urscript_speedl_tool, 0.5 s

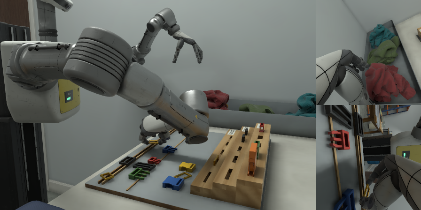R -18 295 848, -4 71 70, -100 -5 -1, 18, tips 14 25 134, 16 71 135, 7 47 71, -11 44 63. L 143 35 1308, 0 100 0, -100 0 3, 104, tips 9 10 133, 25 -112 135, 6 -113 135, -11 -113 131. Base. Camera 329, 0 19 98, 100 0 0

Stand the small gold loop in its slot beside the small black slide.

speedl(in_tool([-0.078, -0.123, -0.097, 0.03, 0.80, -0.67]), a=5) # right
rq_move(246) # right
set_thumb([-0.002, -0.006, 0.002]) # right
set_index([-0.001, 0.005, 0.003]) # right
set_middle([0.000, 0.001, 0.000]) # right
set_ring([0.000, 0.001, 0.003]) # right
speedl(in_tool([-0.001, -0.001, 0.001, 0.00, 0.00, 0.00]), a=5) # left
rq_move(0) # left
set_thumb([0.000, 0.000, 0.000]) # left
set_index([0.000, 0.000, 0.000]) # left
set_middle([0.000, 0.000, 0.000]) # left
set_ring([0.000, 0.000, 0.000]) # left
set_base([0.000, 0.000, 0.000])
